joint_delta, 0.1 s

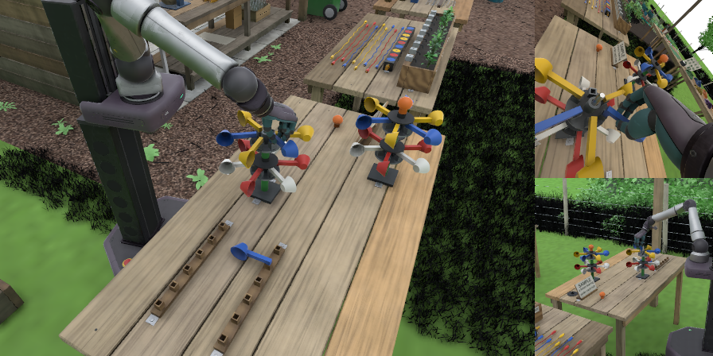R joints 62 41 45 87 14 51 -85, 553 -159 256, 4 4 -100, 65 75 6, 7, tips 15 35 124, 24 58 125, 6 56 126, -10 43 56, -22 42 51. Torso joints 687. Base. Camera 695 -961 827, -15 73 -66, 97 22 2

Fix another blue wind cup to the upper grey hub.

R500510498507499487493493t500517494i498493497m500490495r500500500l501499501 B500500500
